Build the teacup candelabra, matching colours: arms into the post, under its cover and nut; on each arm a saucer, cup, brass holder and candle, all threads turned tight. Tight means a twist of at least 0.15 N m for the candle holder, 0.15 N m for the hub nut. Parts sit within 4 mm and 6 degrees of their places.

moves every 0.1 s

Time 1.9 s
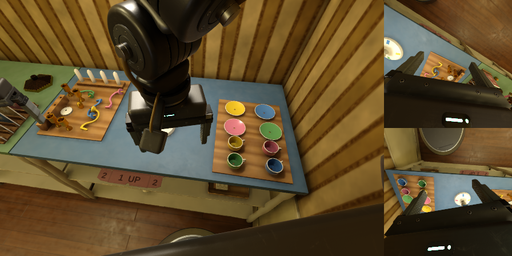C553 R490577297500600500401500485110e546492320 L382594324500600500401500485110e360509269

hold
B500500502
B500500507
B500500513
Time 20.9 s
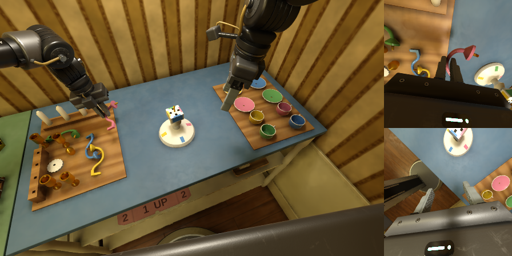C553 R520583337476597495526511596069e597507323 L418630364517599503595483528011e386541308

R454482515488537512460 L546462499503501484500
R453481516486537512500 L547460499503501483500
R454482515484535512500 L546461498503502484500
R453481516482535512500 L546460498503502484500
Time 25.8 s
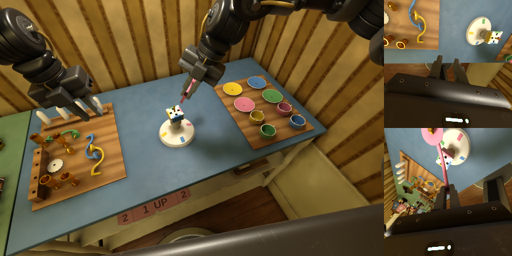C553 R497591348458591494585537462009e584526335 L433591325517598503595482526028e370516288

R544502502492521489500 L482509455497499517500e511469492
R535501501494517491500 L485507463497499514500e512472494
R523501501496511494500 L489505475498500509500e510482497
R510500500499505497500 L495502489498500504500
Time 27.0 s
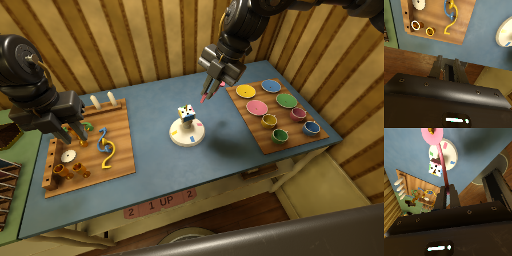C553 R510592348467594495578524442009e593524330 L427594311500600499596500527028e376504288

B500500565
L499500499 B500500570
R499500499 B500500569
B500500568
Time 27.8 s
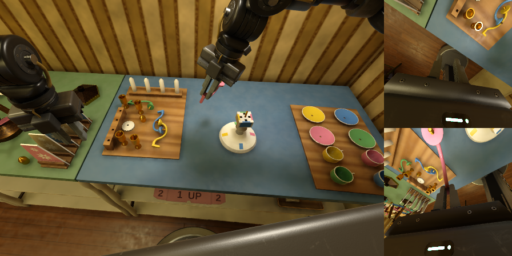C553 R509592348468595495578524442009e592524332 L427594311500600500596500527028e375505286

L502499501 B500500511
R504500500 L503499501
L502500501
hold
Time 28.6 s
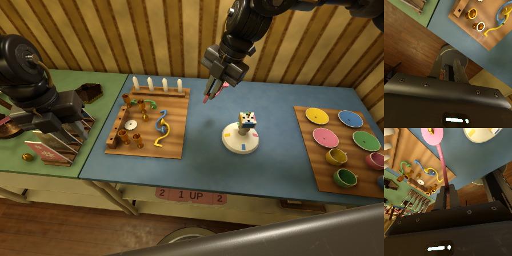C553 R514593349470595496573520435009e592524332 L427594311500600500596500527028e375505285

R546505502495524491500e520484487
R550504502495526489500e520480485
R551505502495528489500e518481485
R552507503496530488500e517484486
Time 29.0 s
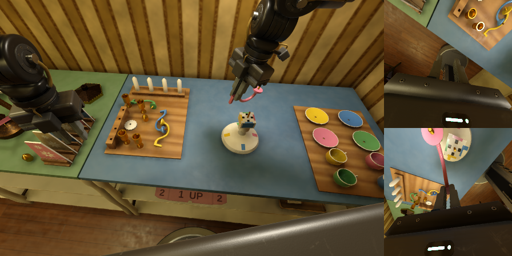C553 R535595350483599498544505410009e601517326 L427594311500600500596500527028e374505285

R551510503498530488500e514486487
R547513503499530489500e510490490
R532518502500526491500
R515520501500519493500
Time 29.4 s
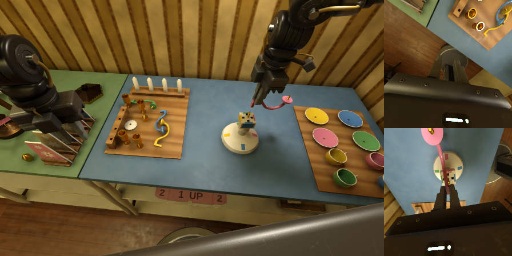C553 R551602350497600500505500400009e605514322 L427594311500600500596500527028e374505286

R504514500500510495500
hold
hold
hold
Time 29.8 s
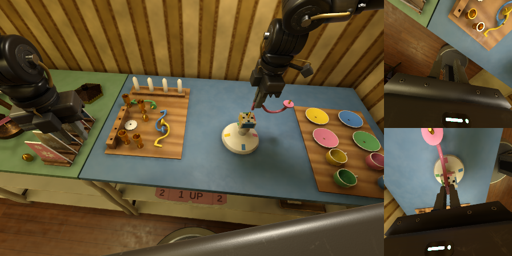C553 R552604350500600500500500400009e604515324 L427594311500600500596500527028e375505285

hold
R500500500
R502506500
R507517499500501499500
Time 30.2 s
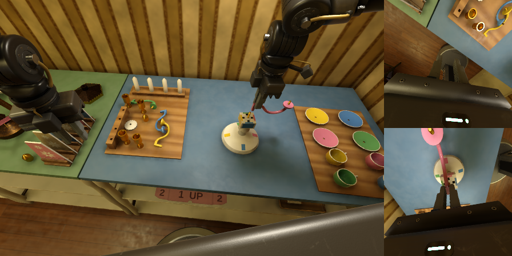C553 R553606350500600500500500400009e604516324 L427594311500600500596500527028e375505285

R508522499500502498500
R506520500
R502514500
R500508500
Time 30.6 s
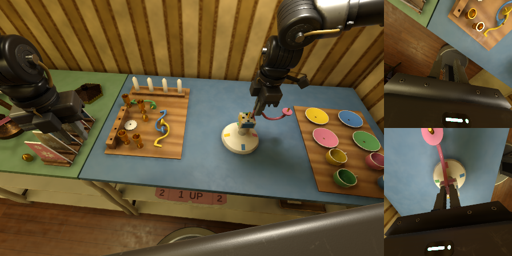C553 R555614350502600500498500400009e604521326 L427594311500600500596500527028e374505285

R500506500
R500508500
R500511499
R500513500
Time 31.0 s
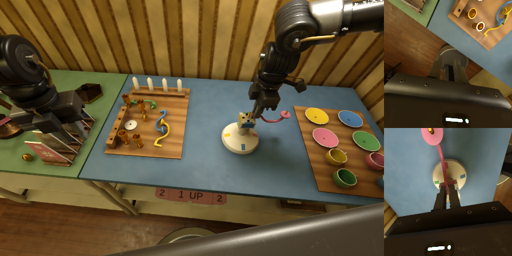C553 R555618350502600500498500400009e604524327 L427594311500600500596500527028e374505285

R500512500
Re498500501
hold
hold
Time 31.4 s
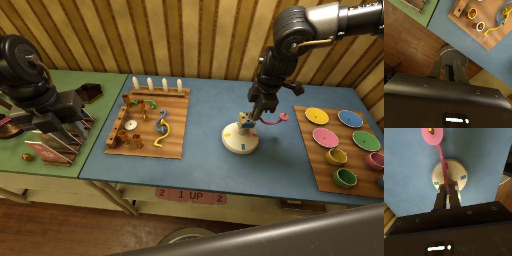C553 R555620350501600500498500400009e604524327 L427594311500600500596500527028e374505286

hold
R500501500500500500513
hold
hold
hold
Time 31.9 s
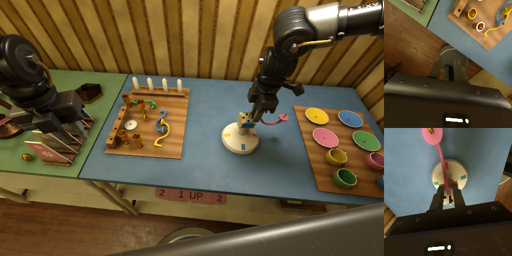C553 R555620350501600500498500400022e604525327 L427594311500600500596500527028e374505285

R500491500
R500475499
R495464492500499500500
R488462478500498500500
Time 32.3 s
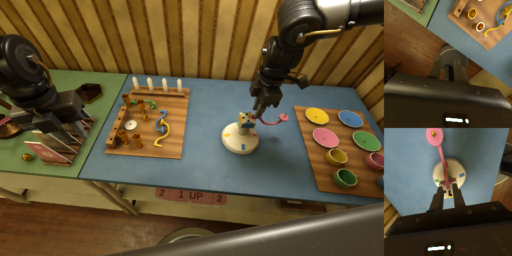C553 R554611349501600500499500400022e605519325 L427594311500600500596500527028e374505285

R482466467500497500500
R479468462500497501500e494474491
R480473463
R483477468499498501500
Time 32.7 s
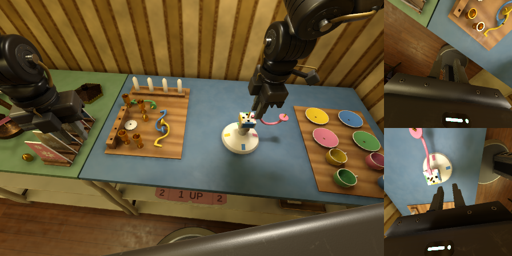C553 R546598335500600501502501400022e603509322 L427594311500600500596500527028e375505285

R488484478
R494493490
hold
R500501500
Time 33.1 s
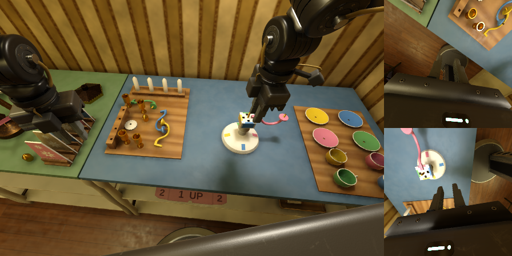C553 R543594329500600500504500400022e601506321 L427594311500600500596500527028e375505285

R501500500500499500500
R500500499
hold
R500500500 B500500495
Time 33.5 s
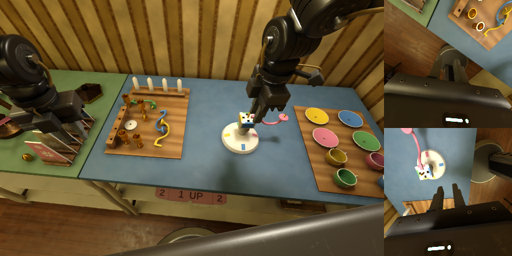C553 R543594329500600500504500400022e601506321 L427594311500600500596500527028e374505285

B500500482
B500500464
L503499501 B500500448
R503500500 B500500441
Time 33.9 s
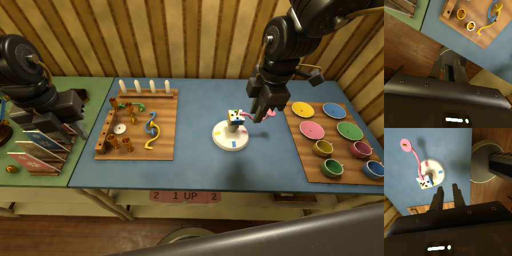C553 R543594329500600500504500400022e602506321 L427594312500600500596500527028e375505285

R503500499500501500500 B500500444
B500500454
R498499499500500500500 B500500468
R497499500 L497501499 B500500486
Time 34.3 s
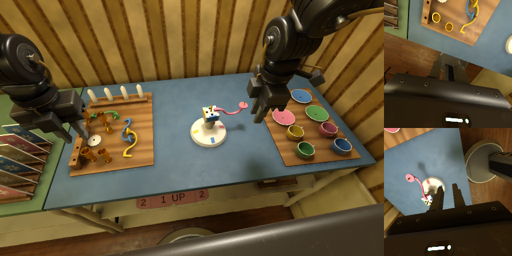C553 R543594329500600500504500400022e601506320 L427594312500600500596500527028e374504286

R497500501 L498501499
hold
hold
hold
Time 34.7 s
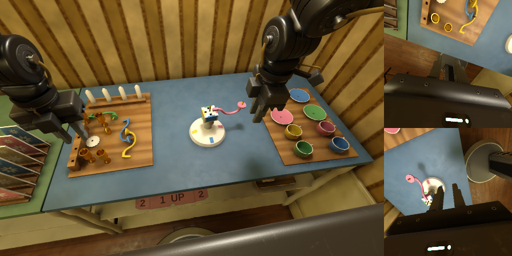C553 R543594329500600500504500400022e601506321 L427594311500600500596500527028e375505285

hold
L497508515500495500500
L493516531501490500500
L490522541501487499500
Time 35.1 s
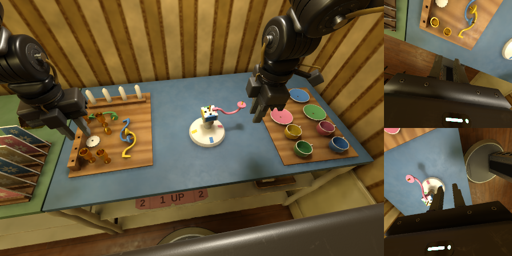C553 R543594329500600500504500400022e601506321 L426597318500600500594500534028e375508289

L490523545501486499500
L490524546501485500500e510518519
L490524546502484500500e512518519
L490524546502485499500e513519519
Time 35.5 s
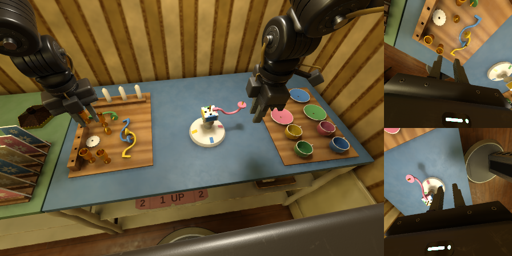C553 R543594329500600500504500400022e601506321 L422607337501600501585499553028e379516296

L490524547502485499500
L490524547502485499500
L490524547502484499500
L490524547502484499500
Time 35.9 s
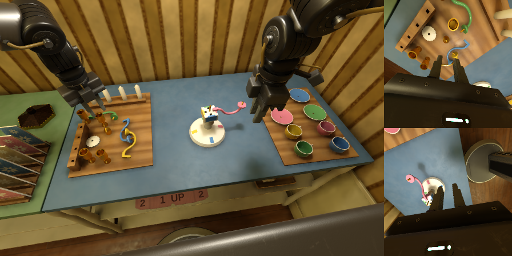C553 R543594329500600500504500400022e601506320 L417617356502600503570496571028e386525305

L490524547502485499500
L490524547501485499500
L490524546501485499500
L492521540501487500500
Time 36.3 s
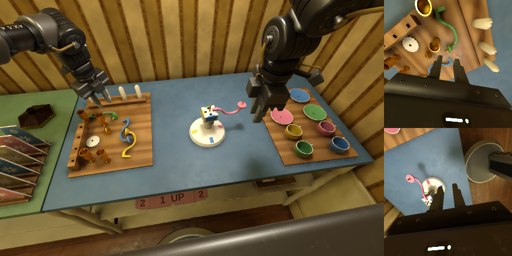C553 R543594329500600500504500400022e601506321 L413627376503600504553495585028e401538314

L494516531502490500500
L497508518
L499502506501498500500
hold
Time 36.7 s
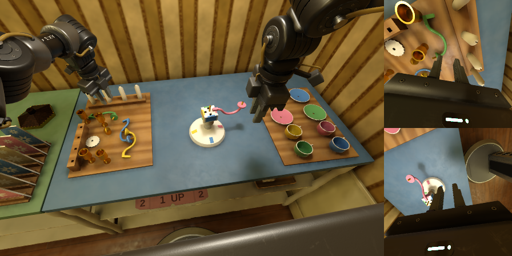C553 R543594329500600500504500400022e601506320 L411632384503600506545493589028e412546318

hold
L502511498500508500500
L503522496500515500500
L502527496500515500500
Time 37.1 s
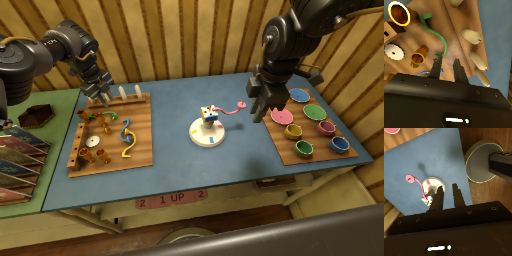C553 R543594329500600500504500400022e601506321 L412636383504600505554493584028e411548318

L501527497500511500500
L501527498501506500500
L501526499
L501519500500500500500
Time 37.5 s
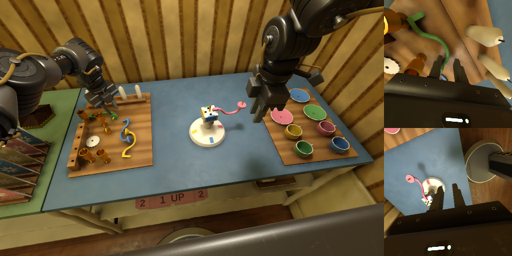C553 R543594329500600500504500400022e601506321 L412648383504600506562493578028e412556318

L501512501
L500506500
hold
hold
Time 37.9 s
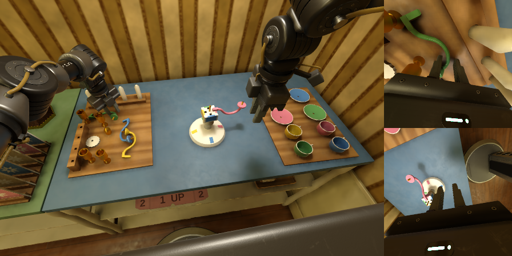C553 R543594329500600500504500400022e601506320 L413651383504600505562493578028e414559318

L500499500500500500472
hold
hold
hold
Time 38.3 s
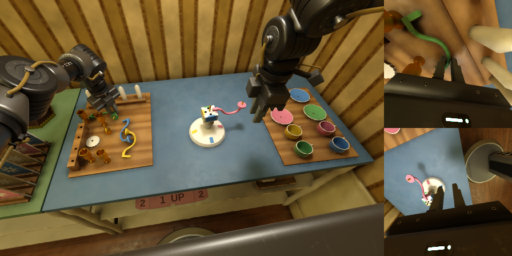C553 R543594329500600500504500400022e601506320 L413651383504600505562493578013e414559319

hold
hold
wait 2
L498492503
L497484505
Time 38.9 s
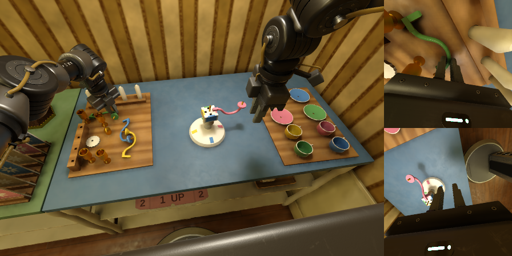C553 R543594329500600500504500400022e601506320 L412650383504600505562493578012e415559319

L498474505
R498499500500498501500 L500467502500498499500
R484498504500488505500 L502460500500490496500
R469496508500476509508 L505459498499481493500
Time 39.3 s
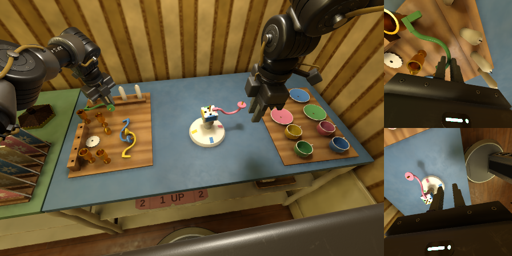C553 R540594330497600500511500401022e600506321 L412637385506600506557492581012e412550319

R457494511501468512500 L515467493497472489500
R453493513502464514500 L526477489495466486500
R452494513504463515500e488507509 L534483486494464485500
R452493513507463515500e487506509 L537485485492464484500
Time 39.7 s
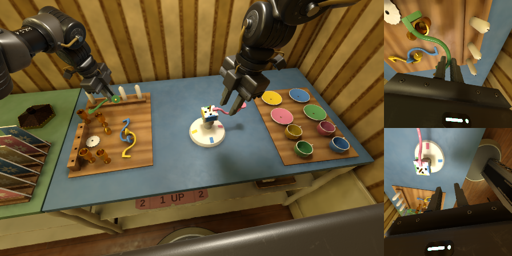C553 R521591335479598496557509418030e596509325 L422626380521598507513491599012e401544315

R452492512509464516500e487508509 L539485484491464484500
R451492512510464517500e486509509 L540487484489465484500e475509489
R452493513512465517500e486510509 L540488484487466484500
R451493513514466517500e484514511 L541488483485466484500
